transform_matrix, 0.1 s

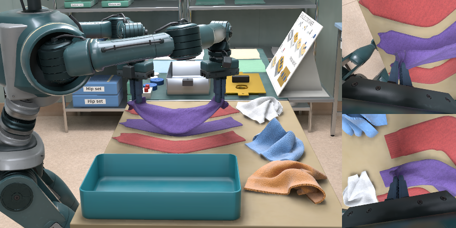R 550 -106 104, 0 -1 -100, -100 -4 0, 3. L 314 5 103, 1 -1 -100, 60 -80 1, 6. Base. Camera -140 -1514 576, 33 89 -32, 93 -36 -3
right matrix: 0.036 -0.999 0.000 0.550 -0.999 -0.036 -0.006 -0.106 0.006 0.000 -1.000 0.104; gripper: 0.003
left matrix: 0.800 0.600 0.006 0.314 0.600 -0.800 -0.006 0.005 0.001 0.009 -1.000 0.103; gripper: 0.006
base: 0.000 0.000 0.000

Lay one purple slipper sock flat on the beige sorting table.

right matrix: 0.037 -0.999 0.002 0.555 -0.999 -0.037 -0.006 -0.094 0.006 -0.001 -1.000 0.091; gripper: 0.000
left matrix: 0.800 0.600 0.006 0.320 0.600 -0.800 -0.005 0.015 0.002 0.008 -1.000 0.090; gripper: 0.007
